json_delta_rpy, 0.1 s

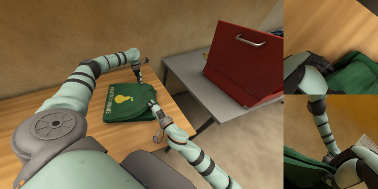R 370 189 119, 41 72 -56, 27 49 83, 3, tips 14 34 103, 18 49 105, 3 50 104. L 535 353 69, -49 -59 -64, -41 -49 77, 43, tips 12 -12 104, 18 -67 105, 3 -68 105. Base. Head 33 44. Camera 131 47 556, 50 39 -77, 54 -84 -7

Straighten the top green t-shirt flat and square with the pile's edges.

{"right": {"grip": 0.00}, "left": {"position": {"x": -2.9, "y": -2.7, "z": -0.4}}}
